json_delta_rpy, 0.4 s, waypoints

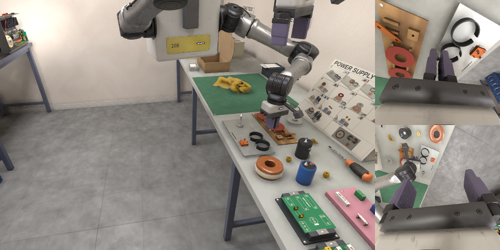R 601 66 1308, 3 3 -100, 34 -94 -2, 94. L 466 203 936, 0 0 -100, -1 -100 0, 8. Base. Camera 1089 -418 1429, -79 32 -52, 38 93 0

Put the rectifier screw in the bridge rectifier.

{"right": {"position": {"x": -0.2, "y": -0.3, "z": -0.1}}, "left": {"position": {"x": -10.0, "y": -101.6, "z": -12.0}, "rotation": {"roll": -0.1, "pitch": -0.1, "yaw": -7.6}, "grip": 0.00}, "base": {"forward": -0.1, "left": 0.1, "turn_left": 0.0}}
